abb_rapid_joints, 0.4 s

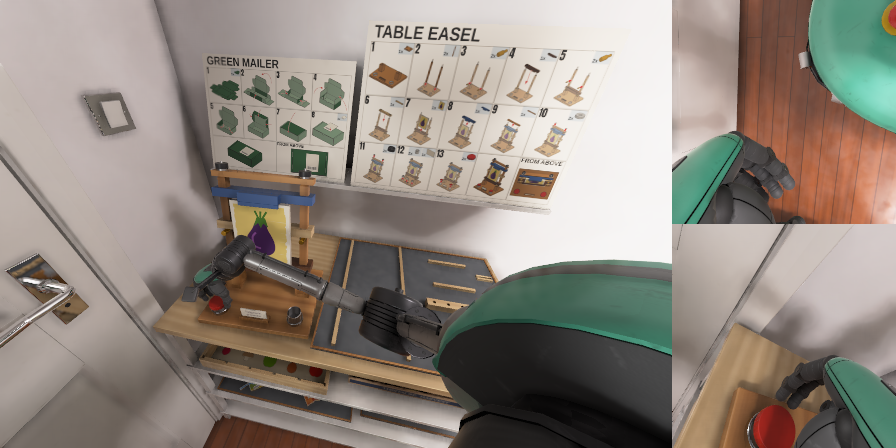R joints 43 16 -42 80 31 -64 7, 584 -35 839, 0 -1 -100, 86 51 0, 53, tips 15 13 124, 23 81 125, 7 81 125, -10 40 66, -21 39 59. L joints -13 11 2 37 0 -26 -1, 4 360 399, -68 16 -72, -73 -9 67, 25, tips 15 -27 124, 21 -67 126, 4 -66 125, -12 -68 122, -27 -70 109. Torso joints 287. Base. Head -36 31. Camera 109 -53 1360, 65 -50 -57, -58 -81 5
T_ROB_R: MoveAbsJ [43.2,15.7,-41.9,80.0,31.5,-64.2,6.7], vmax, fine, tool0;
T_ROB_R: g_MoveTo 52.7;
T_ROB_R: Set_thumb [14.7,13.0,124.0];
T_ROB_R: Set_index [23.4,80.6,125.1];
T_ROB_R: Set_middle [6.5,80.8,124.9];
T_ROB_R: Set_ring [-10.2,40.4,65.8];
T_ROB_R: Set_little [-21.0,38.9,59.1];
T_ROB_L: MoveAbsJ [-12.5,10.6,1.9,36.8,0.2,-25.8,-1.4], vmax, fine, tool0;
T_ROB_L: g_MoveTo 25.0;
T_ROB_L: Set_thumb [15.3,-26.7,124.3];
T_ROB_L: Set_index [20.9,-66.8,125.7];
T_ROB_L: Set_middle [4.2,-66.5,124.9];
T_ROB_L: Set_ring [-12.4,-67.6,121.7];
T_ROB_L: Set_little [-27.4,-69.6,109.0];
Set_torso [287.0];
Set_base [0.0,0.0,0.0];
Set_head [-35.9,31.0];

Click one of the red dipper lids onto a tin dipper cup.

T_ROB_R: MoveAbsJ [44.1,15.9,-41.5,81.1,31.9,-66.0,6.9], vmax, fine, tool0;
T_ROB_R: Set_thumb [14.8,13.0,124.0];
T_ROB_R: Set_index [23.4,80.8,125.1];
T_ROB_R: Set_middle [6.5,80.6,124.9];
T_ROB_R: Set_ring [-10.3,40.7,65.0];
T_ROB_R: Set_little [-21.2,39.1,58.7];
T_ROB_L: g_MoveTo 25.2;
T_ROB_L: Set_thumb [15.4,-26.4,124.3];
T_ROB_L: Set_index [20.9,-66.7,124.9];
T_ROB_L: Set_middle [4.1,-65.8,124.9];
T_ROB_L: Set_little [-27.3,-70.2,109.2];
Set_base [-0.1,-0.1,0.0];
Set_head [-35.8,31.1];
